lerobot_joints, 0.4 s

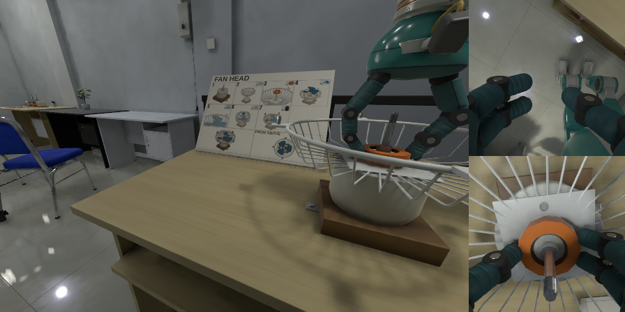R joints 95 89 -61 132 -82 87 -170, 388 -253 128, 0 0 -100, 55 83 0, 46, tips 0 -30 145, 12 34 147, -12 33 147. L joints 122 94 -58 127 -56 104 -22, 351 254 294, 0 0 -100, 1 -100 0, 25, tips 0 22 145, 12 -21 146, -12 -21 146. Torso joints 386. Base. Camera 188 -11 195, 93 -11 -34, -12 -99 0
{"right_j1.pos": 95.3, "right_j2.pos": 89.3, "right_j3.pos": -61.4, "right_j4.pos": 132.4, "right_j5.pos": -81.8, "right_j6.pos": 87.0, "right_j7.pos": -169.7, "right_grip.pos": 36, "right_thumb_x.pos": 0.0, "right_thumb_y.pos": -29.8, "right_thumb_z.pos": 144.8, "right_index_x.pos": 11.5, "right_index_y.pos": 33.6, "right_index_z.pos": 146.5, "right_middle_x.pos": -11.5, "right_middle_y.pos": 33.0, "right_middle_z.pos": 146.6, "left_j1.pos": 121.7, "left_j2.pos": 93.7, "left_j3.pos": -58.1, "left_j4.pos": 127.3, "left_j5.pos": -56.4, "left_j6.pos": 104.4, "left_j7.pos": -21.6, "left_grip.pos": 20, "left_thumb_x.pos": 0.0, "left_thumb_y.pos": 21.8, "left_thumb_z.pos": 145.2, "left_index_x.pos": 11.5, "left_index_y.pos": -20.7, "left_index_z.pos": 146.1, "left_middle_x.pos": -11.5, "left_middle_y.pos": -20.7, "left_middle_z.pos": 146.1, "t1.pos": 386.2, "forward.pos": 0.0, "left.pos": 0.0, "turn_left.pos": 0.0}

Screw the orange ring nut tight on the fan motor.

{"right_j1.pos": 96.8, "right_j2.pos": 89.4, "right_j3.pos": -63.3, "right_j4.pos": 132.7, "right_j5.pos": -81.7, "right_j6.pos": 86.3, "right_j7.pos": -122.8, "right_grip.pos": 25, "right_thumb_x.pos": 0.0, "right_thumb_y.pos": -8.2, "right_thumb_z.pos": 138.0, "right_index_x.pos": 11.5, "right_index_y.pos": 16.3, "right_index_z.pos": 142.8, "right_middle_x.pos": -11.5, "right_middle_y.pos": 14.4, "right_middle_z.pos": 142.6, "left_j1.pos": 121.7, "left_j2.pos": 93.7, "left_j3.pos": -58.1, "left_j4.pos": 127.3, "left_j5.pos": -56.4, "left_j6.pos": 104.3, "left_j7.pos": -21.6, "left_grip.pos": 20, "left_thumb_x.pos": 0.0, "left_thumb_y.pos": 21.1, "left_thumb_z.pos": 145.8, "left_index_x.pos": 11.5, "left_index_y.pos": -20.8, "left_index_z.pos": 146.0, "left_middle_x.pos": -11.5, "left_middle_y.pos": -20.8, "left_middle_z.pos": 146.1, "t1.pos": 386.6, "forward.pos": 0.0, "left.pos": 0.0, "turn_left.pos": 0.0}
